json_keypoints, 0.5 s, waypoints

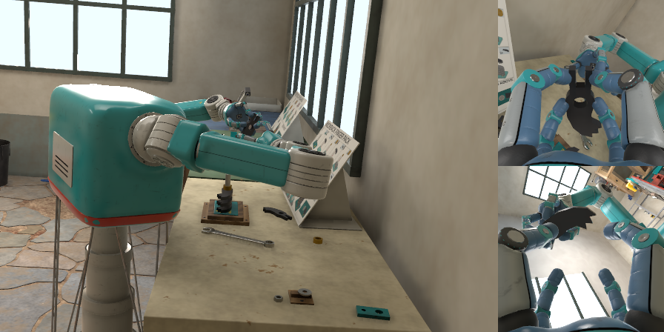R 389 -75 249, 0 100 0, -95 0 32, 66, tips 0 -40 123, 39 0 123, 0 40 123, -39 0 123. L 437 10 286, 1 -100 -4, -25 -4 97, 36, tips 0 20 122, 22 0 122, 0 -29 122, -27 0 122. Base. Camera -467 -1390 549, 53 82 -23, 85 -53 8
{"right": {"points": [388.9, -195.2, 249.6, 429.9, -75.3, 235.9, 348.4, -75.1, 263.1], "thumb": [0.0, -39.6, 123.0], "index": [39.5, 0.0, 122.6], "middle": [0.0, 39.7, 122.9], "ring": [-39.2, 0.0, 122.8]}, "left": {"points": [435.9, 130.4, 291.1, 430.2, 9.4, 313.3, 444.0, 11.6, 259.5], "thumb": [0.0, 20.2, 121.9], "index": [21.8, 0.0, 121.9], "middle": [0.0, -28.8, 122.2], "ring": [-27.0, 0.0, 122.3]}, "base": [0.0, 0.0, 0.000]}

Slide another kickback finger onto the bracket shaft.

{"right": {"points": [388.8, -195.1, 249.6, 429.7, -75.2, 235.7, 348.2, -75.0, 262.9], "thumb": [0.0, -39.7, 123.0], "index": [39.6, 0.0, 122.5], "middle": [0.0, 39.8, 122.9], "ring": [-39.4, 0.0, 122.6]}, "left": {"points": [434.8, 126.2, 291.9, 430.7, 5.7, 309.0, 440.8, 6.7, 269.6], "thumb": [0.0, 5.3, 113.9], "index": [-1.0, 0.0, 110.0], "middle": [0.0, -5.1, 112.1], "ring": [-1.5, 0.0, 110.3]}, "base": [-0.1, 0.0, 0.000]}
